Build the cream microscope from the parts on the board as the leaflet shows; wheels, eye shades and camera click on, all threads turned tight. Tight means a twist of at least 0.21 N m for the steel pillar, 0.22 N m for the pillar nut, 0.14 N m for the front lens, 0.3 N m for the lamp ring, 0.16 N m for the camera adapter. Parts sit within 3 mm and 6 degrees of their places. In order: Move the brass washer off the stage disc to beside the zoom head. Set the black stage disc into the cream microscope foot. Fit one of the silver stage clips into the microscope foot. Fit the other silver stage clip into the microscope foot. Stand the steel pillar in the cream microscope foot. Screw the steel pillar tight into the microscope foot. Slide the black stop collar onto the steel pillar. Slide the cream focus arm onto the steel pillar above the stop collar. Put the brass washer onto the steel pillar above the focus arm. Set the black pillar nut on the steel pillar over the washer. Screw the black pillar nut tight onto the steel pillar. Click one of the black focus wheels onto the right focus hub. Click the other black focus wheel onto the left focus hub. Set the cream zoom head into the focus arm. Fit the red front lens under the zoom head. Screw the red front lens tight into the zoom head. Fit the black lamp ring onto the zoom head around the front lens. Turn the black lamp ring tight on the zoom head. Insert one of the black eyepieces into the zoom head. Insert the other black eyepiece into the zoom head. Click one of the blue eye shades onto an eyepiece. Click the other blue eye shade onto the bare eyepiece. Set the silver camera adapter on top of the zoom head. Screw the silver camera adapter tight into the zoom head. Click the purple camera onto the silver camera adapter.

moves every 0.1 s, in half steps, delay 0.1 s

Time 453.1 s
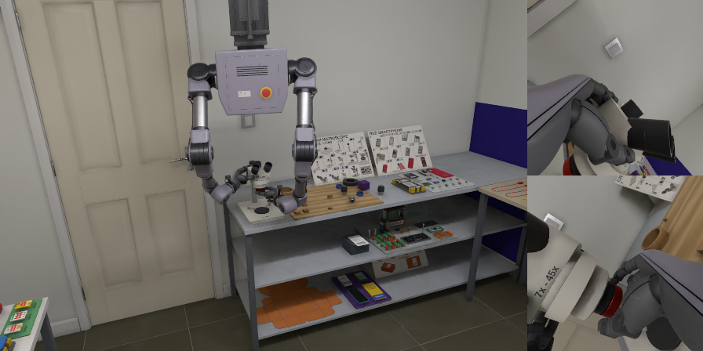C519 R486684711415500552551514585036t515512624i524581626m505544574r489540566l473537559e533612638 L478657710595489529531518407074t515495625i525403626m505409626r488457556l472460551e430606625

Li502512502m498525496
Li502512502m498525496
Ri500499500 Li502512502m498525496
Rt500504500i499496500 Li502512502m498525496
R498500502500498500500 Li502512502m498525496
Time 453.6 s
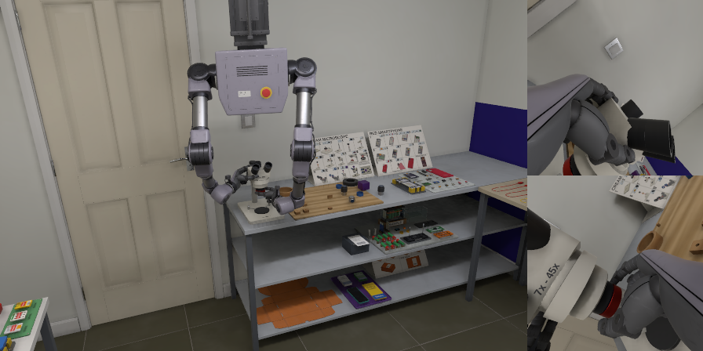C519 R486684711415500553553514584035t515512624i524581626m505544574r489540566l473537560e533612638 L478657710595489529531518407074t515495625i525403626m505409626r488457556l472460551e430606625

Rt500504500i499495500 Li502512502m498525496
R500500502502496500500t500504500 Li502512502m498525496
R502500500500492500500t500506499i499491498l500500499 Li502512502m498525496
R502500502500486500500t501518497i498480495m500500497r500500497l500500498 Li502512502m498525496
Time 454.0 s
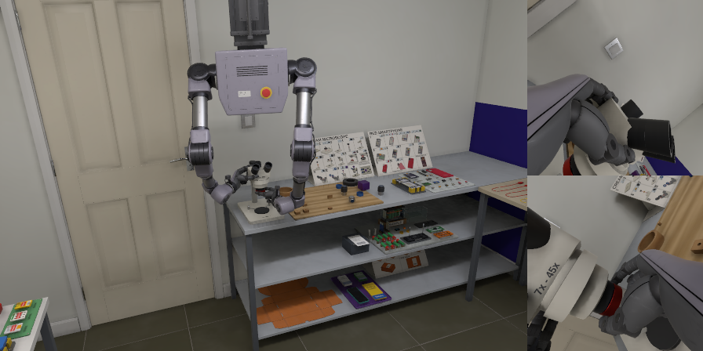C519 R486685711414499551550514585030t515516625i523577626m505544574r489540566l473537560e534612638 L478657710595489529531518407074t515495625i525403626m505409626r488457556l472460551e430606625

R503500507502468500500t502526494i498472492l500500497 Li502512502m498525496
R504500509502446500500t502522495i498476494m500500497r500500497 Li502512502m498525496
R503498515500424500500t502520496i498478495m500500497r500500497l500500498 Li502512502m498525496
R502498519500408498500t502517497i498481496m500500497r500500497l500500498 Li502512502m498525496
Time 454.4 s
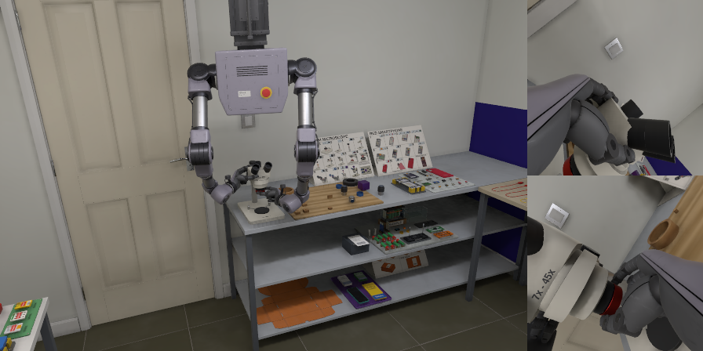C519 R486684712403498523522513597026t514518624i523576626m505544571r489540563l473537557e541614643 L478657710595489529531518407074t515495625i525403626m505409626r488457556l472460551e430606625

R500500520502400498500t503513498i499484497m500500497l500500498 Li502512502m498525496
R496500520502400498500t502510499i499487498m500500497r500501497l500500498 Lt502455491i502512502m498525496
R497500516500424498500t501508499i499490498m500500497l500501498 Li502512502m498525496
R496500509500450498500t501507499i499492499m500500497r500501497l500501498 Li502512502m498525496
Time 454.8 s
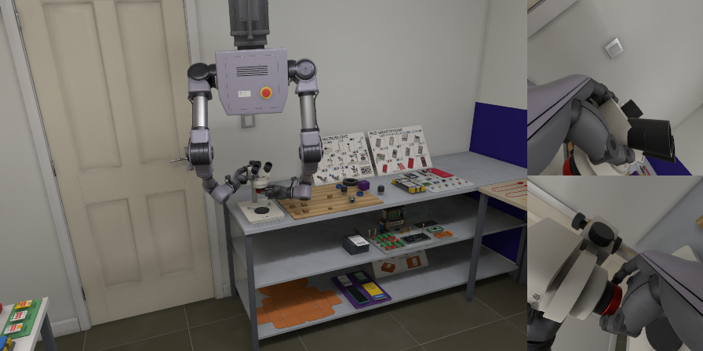C519 R486684713411499455455513588028t515516625i523574626m505544567r489540559l473537554e543621665 L478657710595489530531518407074t515495625i525403626m505409626r488457556l472460551e430606625

R497500505502462500500t501506499i499495499m500501498r500501498 Li502512502m498524496
R497500505502466500500r500501500l500501499 Li502512502m498525496
R495500505500468500500t501509499i499492499 Li502512502m498525496
R495500505502466500500t501511498i499489498r500501500l500501499 Li502512502m498525496
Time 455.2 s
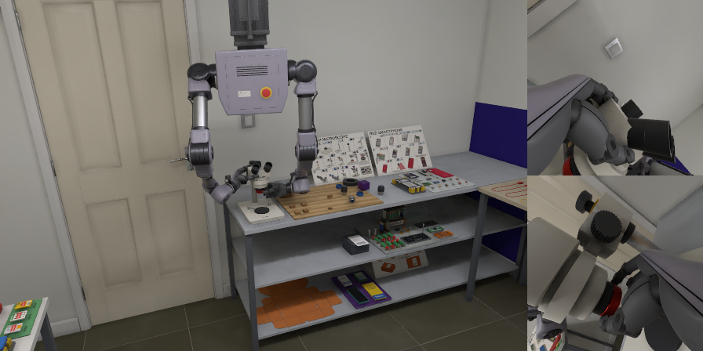C519 R486685713427499432432513572029t515516624i523576626m505545564r488542557l473539553e539622678 L478657710595489530531518407074t515495625i525403626m505409626r488457556l472460551e430606625

R493500507502454500500t501513498i499486497m500500499r500501499l500501499 Li502512502m498525496
R491500506502444500500i499487498 Li502512502m498525496
R493498507502458500500 Li502512502m498525496
Rt500512499i499488498m500500499r500500499 Li502512502m498525496
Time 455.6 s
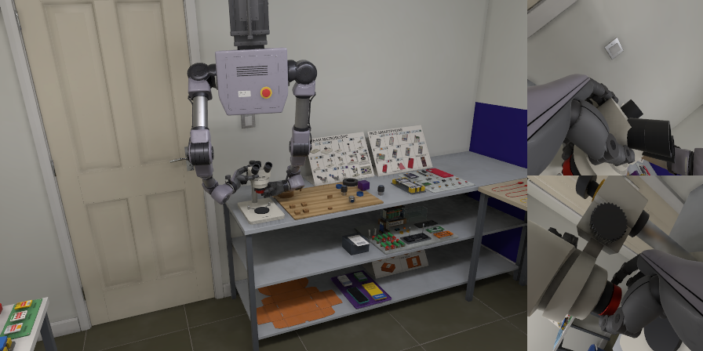C519 R485685713454499411412512546029t515516624i523575626m505545564r488543557l472540552e532620698 L478657710595489530531518407074t515495625i525403626m505409626r488457556l472460551e430606625

Rt501511499i499490498 Lt503455491i502512502m498525496
Rt501509499i499491498l500500499 Li502512502m498525496
Rt501507499i500493499 Li502512502m498525496
R500500500500504500500t500503500i500497500l500501500 Li502512502m498525496
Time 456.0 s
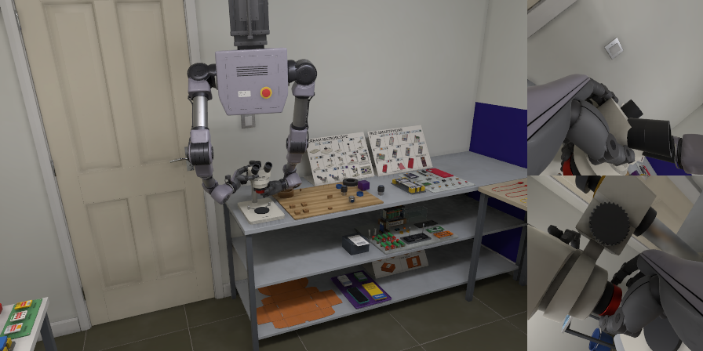C519 R486685713457500410411513543029t515516624i523575626m505545563r488543556l472540551e532620698 L478657710595489529531518407074t515495625i525403626m505409626r488457556l472460551e430606625

R502500500500510500500t499500500i500500501l500500501 Li502512502m498525496
R504500499500530500500t500499500i500501500 Li502512502m498525496
R507500493500556500500 Li502512502m498525496
R509500486498578502500i500501500 Li502512502m498525496
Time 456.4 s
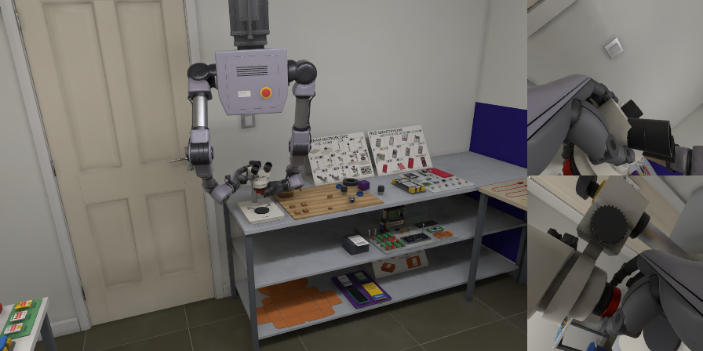C519 R486685713437501422423513562032t514514625i523577626m505545563r488543556l472540552e537622684 L478657710595489529531518407074t515495625i525403626m505409626r488457556l472460551e430606625

R509500484498594502500t500498500i500503500 Li502512502m498525496
R510498482498602502500t500496500i500505500m500499503r500499503l500499502 Li502512502m498525496
R506498481500604502500m500500506r500499505l500499504 Li502512502m498525496
R500500482499604504500t500499500i500502500m500500506r500499505l500499505 Li502512502m498525496
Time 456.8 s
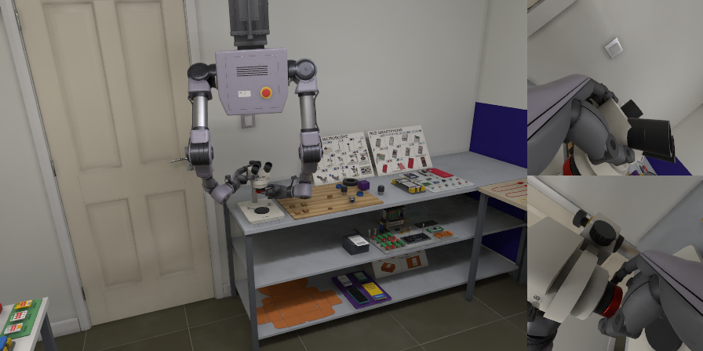C519 R486684712402500482482512598036t514511624i524581626m505544566r488542558l473539554e544618651 L478657710595489529531518407074t515495625i525403626m505409626r488457556l472460551e430606625

R496500481497604504500m500500506r500499506l500499504 Li502512502m498525496
R495502483496592501500t501501500m500500505r500499505l500499504 Li502512502m498525496
R496504487496574499500m500499505r500499504 Li502512502m498525496
R497502493498544500500 Li502512502m498525496
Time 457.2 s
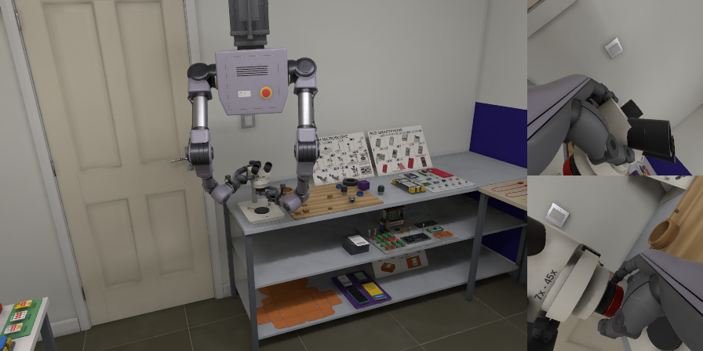C519 R486684711411499546546514588036t515512624i524581626m505544573r489541565l473538559e535612638 L478657710595489529531518407074t515495625i525403626m505409626r488457556l472460551e430606625

R498502498 Li502512502m498525496
Li502512502m498525496
Li502512502m498525496
Ri500498500 Li502512502m498525496
R500500500t500504500i500495500 Li502512502m498525496
Li502512502m498525496
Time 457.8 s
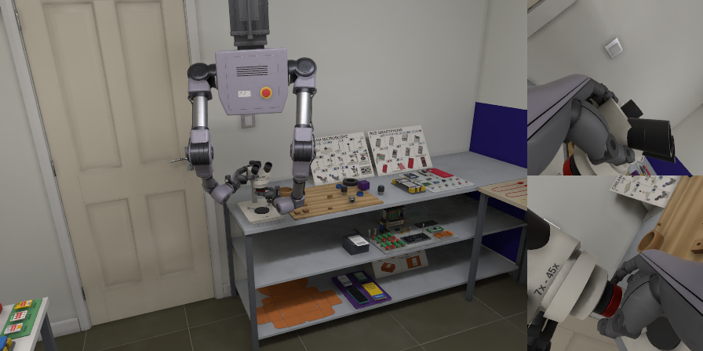C519 R486684711415499553552514584035t515512624i523580626m505543574r489540566l473538559e533612638 L478657710595489529531518407074t515495625i525403626m505409626r488457556l472460551e430606625

Rt500504500i500495500 Li502512502m498525496
R502500500500496500500t500504500i500499500 Li502512502m498525496
R502500500500492500500i500494499 Li502512502m498525496
R502500502500486498500t501515498i499482496m500500498r500500498l500500498 Li502512502m498525496
